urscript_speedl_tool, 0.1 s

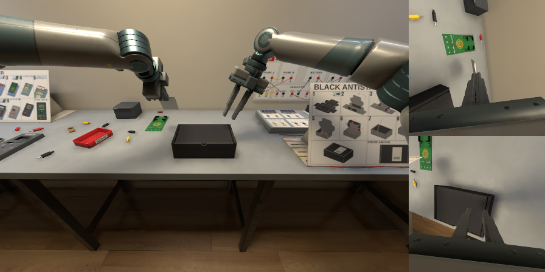R 104 222 517, -38 93 0, 93 38 0, 30. L -166 169 580, -1 64 77, 0 -77 64, 0. Base. Head 0 32. Camera 362, 0 53 85, 100 0 0

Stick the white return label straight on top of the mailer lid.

speedl(in_tool([0.000, 0.000, 0.000, 0.00, 0.00, 0.00]), a=5) # right
rq_move(196) # right
speedl(in_tool([-0.254, -0.105, -0.112, 0.03, -0.05, 0.05]), a=5) # left
rq_move(255) # left
set_base([0.000, 0.000, 0.00])
set_head([0.00, 0.00])
